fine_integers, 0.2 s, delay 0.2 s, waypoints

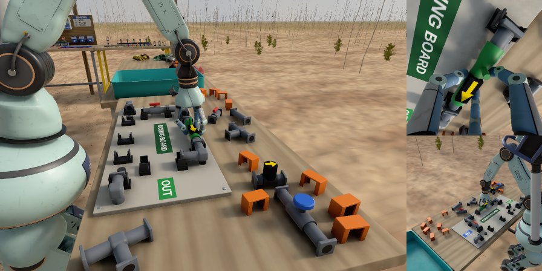R 390 -79 866, 6 -1 -100, 96 -26 6, 42, tips 0 -21 148, 27 18 147, -27 19 147. Base. Camera 67 -740 1197, 44 79 -43, 87 -49 -1
38956,-7898,86642,24613,18839,625,4158,0,-2140,14811,2724,1759,14711,-2671,1860,14719,0,0,0

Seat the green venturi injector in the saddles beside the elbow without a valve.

39077,-7924,86642,24614,18841,642,4526,0,-2433,14755,3015,1850,14707,-2966,1946,14717,-29,-23,-2
